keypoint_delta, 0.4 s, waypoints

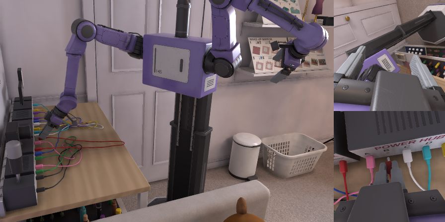R -558 623 1218, -56 79 -25, -42 -1 91, 12. L 439 220 1092, -18 67 72, -21 69 -70, 94. Base. Camera 675, 2 36 93, 100 -5 0

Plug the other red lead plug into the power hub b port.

R487501494494498510503499489 L500500500
